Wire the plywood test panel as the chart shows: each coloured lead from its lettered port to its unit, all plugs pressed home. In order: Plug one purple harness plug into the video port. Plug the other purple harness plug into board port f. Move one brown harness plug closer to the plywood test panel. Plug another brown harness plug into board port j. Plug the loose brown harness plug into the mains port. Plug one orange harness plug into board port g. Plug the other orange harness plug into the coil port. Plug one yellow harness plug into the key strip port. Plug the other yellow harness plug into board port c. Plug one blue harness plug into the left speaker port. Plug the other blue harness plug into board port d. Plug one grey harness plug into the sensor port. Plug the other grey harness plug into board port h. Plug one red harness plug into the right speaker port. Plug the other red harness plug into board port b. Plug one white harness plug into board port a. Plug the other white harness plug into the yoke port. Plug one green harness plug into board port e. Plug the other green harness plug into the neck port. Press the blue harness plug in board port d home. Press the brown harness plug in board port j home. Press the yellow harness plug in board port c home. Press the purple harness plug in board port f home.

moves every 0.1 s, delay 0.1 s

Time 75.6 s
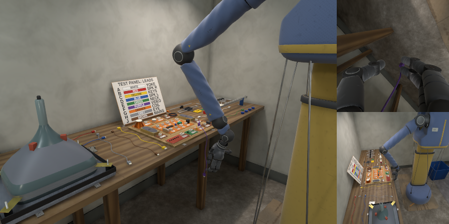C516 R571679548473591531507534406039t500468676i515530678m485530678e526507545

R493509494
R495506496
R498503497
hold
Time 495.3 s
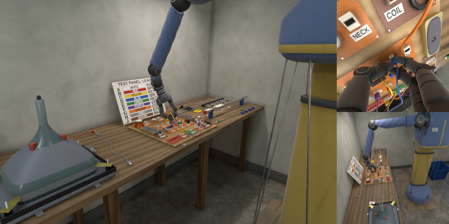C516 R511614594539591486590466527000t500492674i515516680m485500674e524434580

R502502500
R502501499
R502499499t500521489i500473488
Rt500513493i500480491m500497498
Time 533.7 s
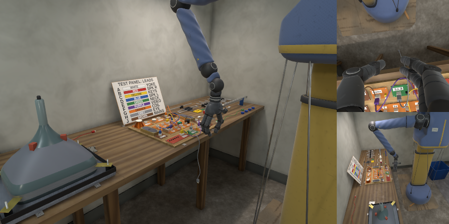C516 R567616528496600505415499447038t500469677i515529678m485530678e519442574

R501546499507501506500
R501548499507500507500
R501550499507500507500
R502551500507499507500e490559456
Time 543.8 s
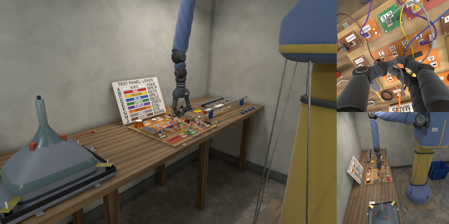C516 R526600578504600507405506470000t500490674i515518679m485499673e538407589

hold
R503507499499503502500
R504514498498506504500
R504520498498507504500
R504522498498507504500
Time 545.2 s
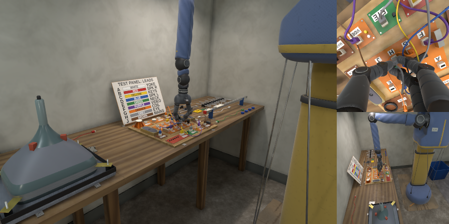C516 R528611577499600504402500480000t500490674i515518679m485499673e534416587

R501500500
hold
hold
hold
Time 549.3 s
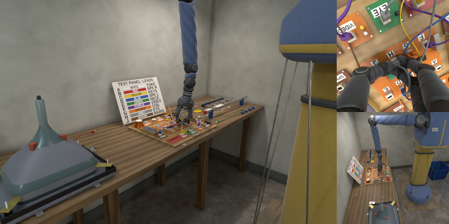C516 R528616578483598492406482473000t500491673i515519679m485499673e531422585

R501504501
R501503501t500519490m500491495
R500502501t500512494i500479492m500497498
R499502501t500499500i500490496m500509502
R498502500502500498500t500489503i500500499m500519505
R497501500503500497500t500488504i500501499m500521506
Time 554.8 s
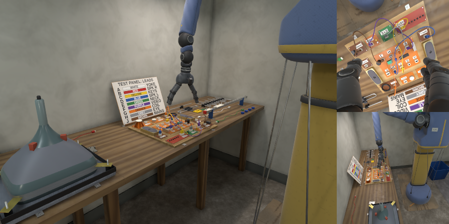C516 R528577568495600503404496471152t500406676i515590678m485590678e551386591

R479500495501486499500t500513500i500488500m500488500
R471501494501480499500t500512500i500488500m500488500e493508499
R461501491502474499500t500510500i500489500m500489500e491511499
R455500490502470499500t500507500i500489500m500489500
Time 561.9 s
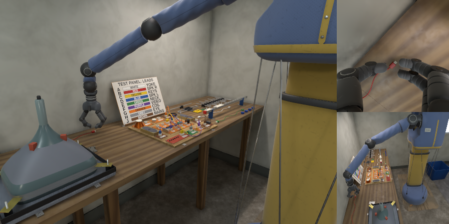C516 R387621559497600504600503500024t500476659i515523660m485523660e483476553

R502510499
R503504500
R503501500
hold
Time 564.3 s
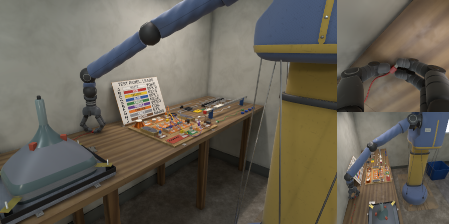C516 R387626559497600504600503500009t500483659i515516660m485515660e482480548

Rt500499500i500495500m500500499
R502500500i500495500
Ri500495500m500501500
R503500499t500501499i500500499
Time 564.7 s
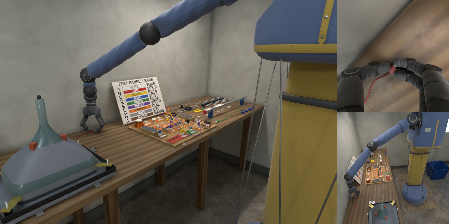C516 R387626560497600504600503500007t500482659i515510660m485514660e482480547

R503500499t500503499i500499499m500498500
R503501500
hold
Rt500502499
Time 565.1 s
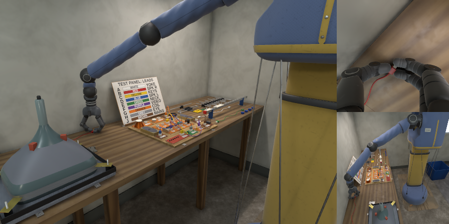C516 R387626560497600504600503500005t500484658i515510660m485514660e482480547

Rm500498500
Ri500499499m500497499
Rt500503498
Ri500498499
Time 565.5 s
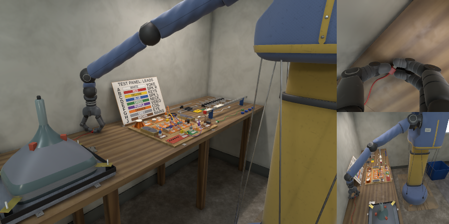C516 R387626560497600504600503500005t500484658i515509659m485514660e482480547

R502500499
Rt500503499
Rm500496499
hold
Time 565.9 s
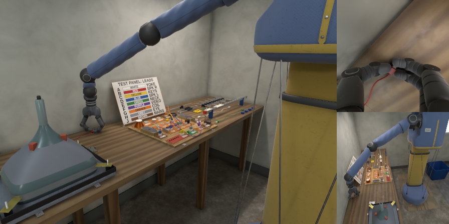C516 R387626560497600504600503500004t500485658i515508659m485514660e482480547

R502498499t500504498i500499499m500495498
R503497499t500505498i500498499
R503493499m500494498
R503483500
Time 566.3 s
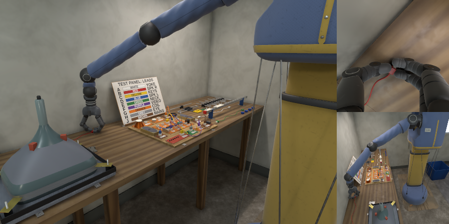C516 R387625559497600504600503500002t500485658i515507658m485514660e483479549

R503471500i500499500m500493497
R504459499500500501500t500505497i500499500
R505451498500499502500
R505444498500499503500
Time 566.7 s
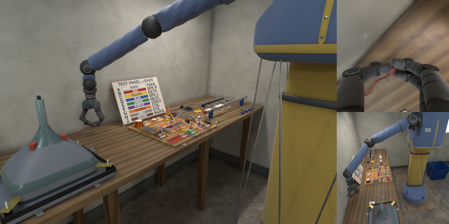C516 R388610559495600505600505501002t500485659i515506658m485514660e486466563

R506442497500500504500
R505441497500500506500
R505442497500500507500
R506442497500500507500
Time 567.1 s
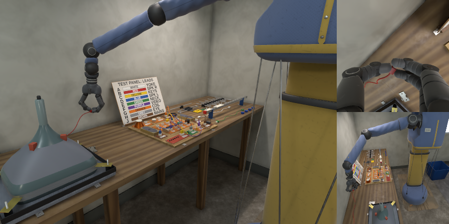C516 R389586558486599506599514501002t500485659i515506658m485514660e493447579

R506442496500500508500
R506442497500500508500
R506442497500500507500
R505442497499502507500
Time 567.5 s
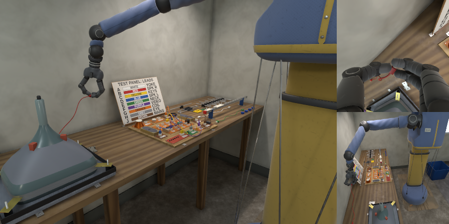C516 R391562556475597507597525501002t500485659i515506658m485514660e502430590

R505443497497506506500
R505443497495510505500
R505443497494512505500
R506444497493514505500
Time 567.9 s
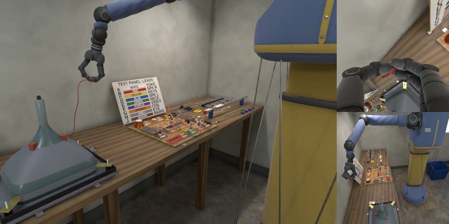C516 R392538555467594506594533488001t500486658i515506658m485514660e510416597

R505446497492515504500e517482511
R505452497492514503500e514489509
R504461498494511502500
R503473499496507502500t500505498i500499500m500492496
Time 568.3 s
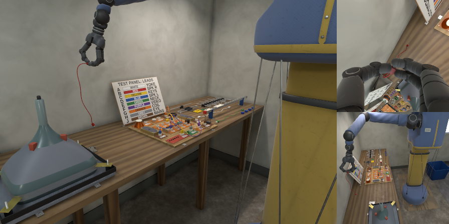C516 R394518554463593503587536466001t500486658i515506658m485514660e518408602

R502484499497504501500
R502492499
hold
R502499500500500500500
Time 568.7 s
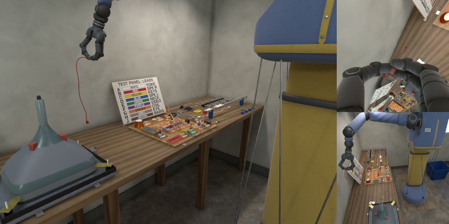C516 R394513554462593502586536462001t500486659i515505658m485514661e519407602

hold
hold
hold
hold
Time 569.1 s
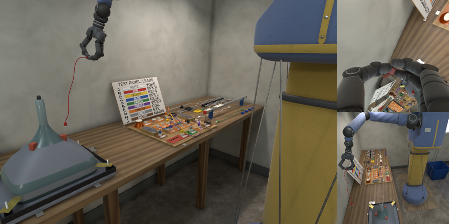C516 R394513554463593502585535462001t500486659i515505658m485514661e519407602

B500502500
B499512499
B497528498
R504497496 B495540498
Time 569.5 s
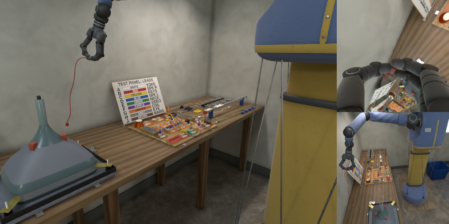C516 R395514553463593502586535462001t500486659i515505658m485514661e521407601

B494544497
B495538497
B497524499
hold
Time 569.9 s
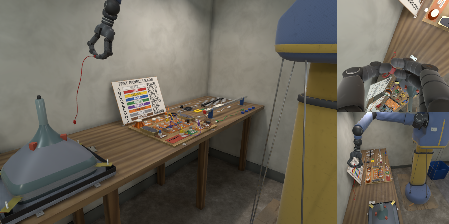C516 R411511540462592503585536462001t500486659i515505658m485514661e534407589

hold
hold
hold
hold
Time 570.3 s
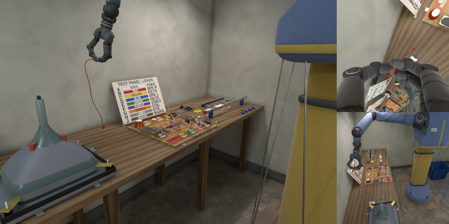C516 R408515542463593502585535461001t500486659i515505658m485514661e535407589

hold
hold
hold
hold
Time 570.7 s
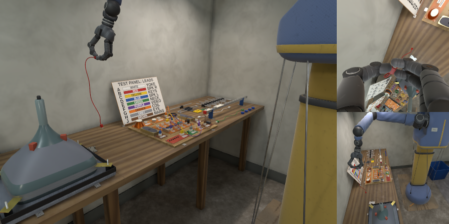C516 R409513541463593503585536462001t500486659i515505658m485514661e535407589

hold
hold
hold
hold
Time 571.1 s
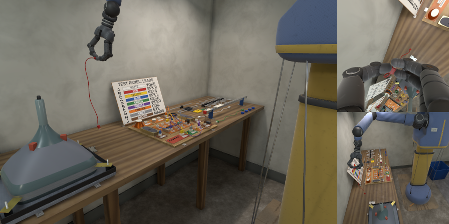C516 R409513541463593503585535461001t500486659i515505658m485514661e535407589

R506501499498502500500
R512502499495505499500
R521503499491510497500
R530504498487515496500
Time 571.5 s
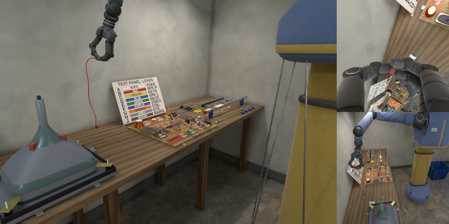C516 R413514541464593499583531453001t500486659i515505658m485514661e538405590

R538506497484519494500
R543507497481521493500
R544508496481522492500
R545508497481522490500
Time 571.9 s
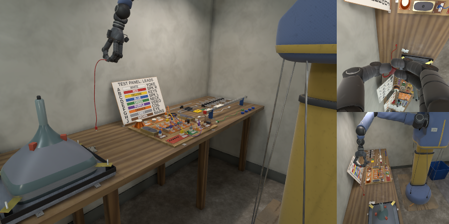C516 R430517539470595486566510425001t500486659i515505658m485514661e548398595

R544511496482522489500
R541514495483522489500e523501511
R536522493487522489500
R530532491491521489500
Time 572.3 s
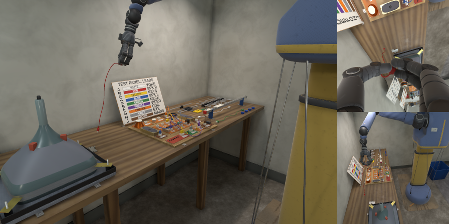C516 R446523536478594473538483409001t500486659i515505658m485514661e558397599

R523543489495520490500
R518550486498519491500
R517553484501517492500
R519552482502516493500
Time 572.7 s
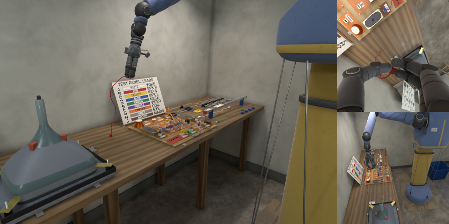C516 R454543531483595475509476403001t500486659i515505658m485514661e551403597

R523549479503512494500
R527545475504508495500
R530542472505504495500e475524489
R532540470506501496500
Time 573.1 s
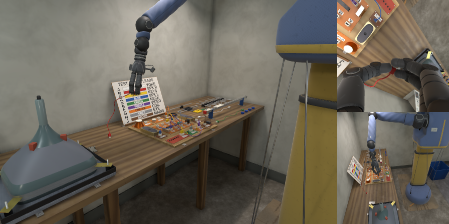C516 R465562522489598482494481402001t500486659i515505658m485514661e541411593

R533539468506500496500
R535539468505500496500
R534539468505500496500
R534539468505500496500
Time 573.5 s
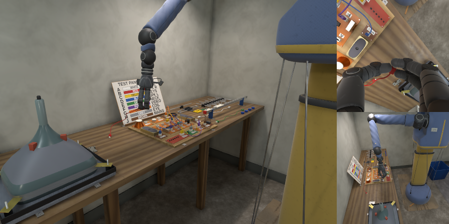C516 R478579509494599489493489401001t500486659i515505658m485514661e529421586

R534540468506500496500t500504498m500491495
R534540468506500496500
R533539468505499496500
R533539468505499497500
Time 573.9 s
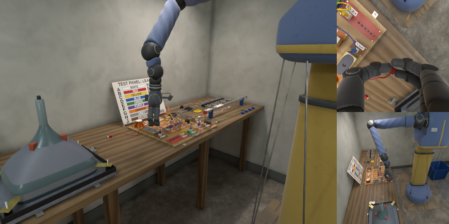C516 R492596495500600497493497400001t500486659i515505658m485514661e516437575

R532538470505500497500
R532537470504500498500e478536469
R530536472502500498500e482533471
R529535473501500499500e486532473
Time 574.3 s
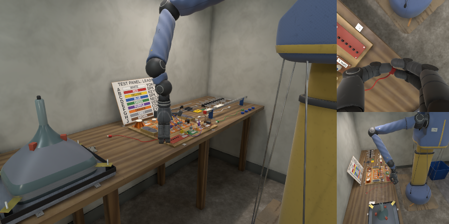C516 R505611483504600502494503400001t500486659i515505658m485514661e507452562

R528534476502500501500e489533474
R527533476502500502500e491534473
R526534477504500504500e491536470
R524534478505500507500e492539465
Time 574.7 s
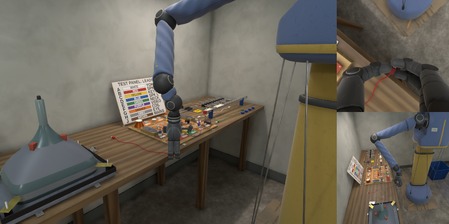C516 R515626473502600506493506400001t500486659i515505658m485514661e502467550

R521534481508500510500
R517534485509500511500
R511532490509500510500
R506528495508500509500
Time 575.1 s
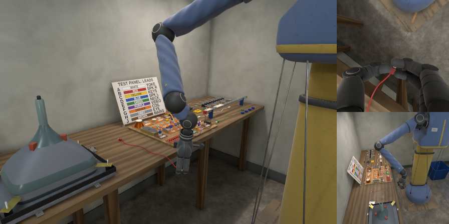C516 R522640467489598518492517402001t500486659i515505658m485514661e500486533

R503520498506500507500
R501513499504500505500
R501506501
hold
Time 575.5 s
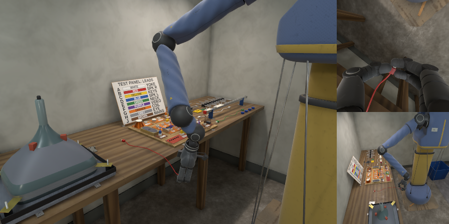C516 R522646467482596524490522403001t500486659i515505658m485514661e501493526

hold
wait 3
R500501500
hold
hold
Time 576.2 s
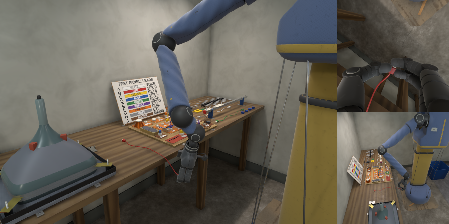C516 R522646467482595524490522403001t500486659i515505658m485514661e501493526

hold
Rt500502499m500495497
Rt500501500m500499500
Rt500498500i500502500m500502500
Rt500497500i500503500m500503500
Rt500495500i500505500m500504500
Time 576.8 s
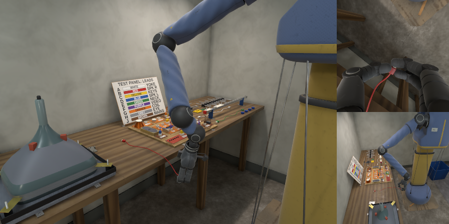C516 R522646467482595524490522403004t500484659i515506657m485516661e501493526

Rt500492500i500512501m500508500
Rt500493500i500514502
Ri500512502
Rt500498499
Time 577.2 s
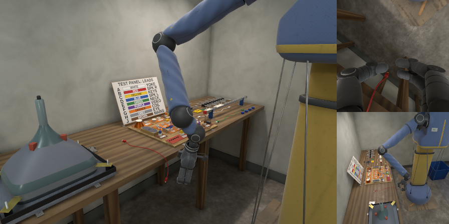C516 R522646467482595524490522403022t500476659i515519659m485523661e501493526

hold
Ri500502501
Rm500500499
hold
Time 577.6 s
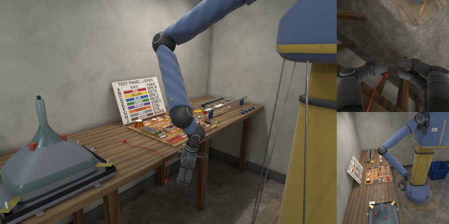C516 R522646467482595524490522403025t500475658i515523660m485523661e501493526

hold
hold
hold
hold
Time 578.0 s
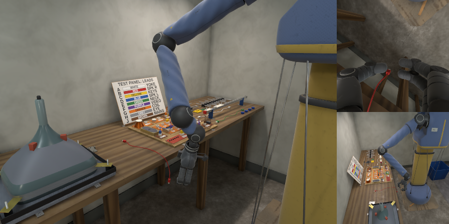C516 R522646467482595524490522403025t500475658i515523660m485523660e501493526

hold
hold
Rt500496505i500505504m500504505
Rt500483515i500521515m500521516
